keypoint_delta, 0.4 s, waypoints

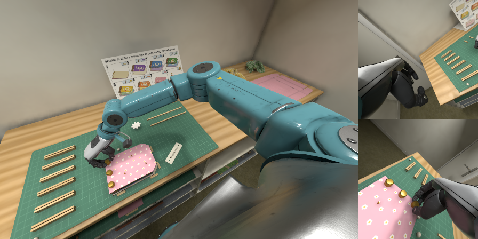R -274 464 215, 1 100 1, -89 1 -46, 9, tips 9 35 123, 25 58 124, 6 60 125. L -505 164 -102, 0 100 0, 60 0 -80, 13, tips 17 -27 107, 17 -67 108, 6 -44 74. Base. Head -37 47. Camera 519, 0 73 68, 100 0 0

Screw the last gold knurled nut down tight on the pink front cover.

R499501500494500484506500514t511520493i497491497m500490495 L499500500498500504503500497t500500500i501500500m500500500 B500500500
